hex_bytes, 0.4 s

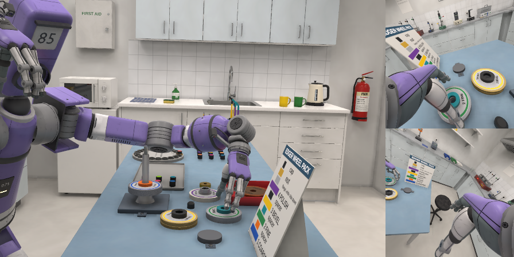R -335 64 779, 0 100 0, 88 0 -48, 96, tips 15 -12 123, 21 106 124, 4 106 125, -13 107 122. L 100 377 1073, -30 95 -8, -19 2 98, 96, tips 15 12 123, 23 -102 125, 6 -106 125, -10 -40 66. Base. Camera 427, 1 17 99, 100 -3 0

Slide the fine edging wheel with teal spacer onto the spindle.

8008008008008008000008008008008008008008008008008008008007B38018B8800800800000800800800800800800800800800800800800800800800
